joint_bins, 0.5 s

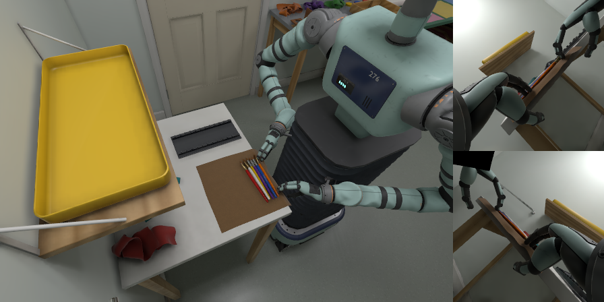R joints 20 47 -80 121 -55 -62 117, 324 -58 -11, 61 36 -71, 61 36 70, 43, tips 13 12 104, 18 65 105, 3 71 105. L joints -21 26 -30 122 -61 -4 70, 325 104 -11, 61 -35 -71, -62 35 -70, 48, tips 13 -9 104, 18 -70 105, 4 -71 105. Torso joints 227. Base. Camera 676 338 709, -26 -54 -80, -92 40 3

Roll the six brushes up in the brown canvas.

130 127 130 129 133 129 124 58 128 141 126 128 118 127 128 120 127 135 135 122 130 137 116 131 113 128 122 128 128 133 128 128 130 128 128 128 128 128
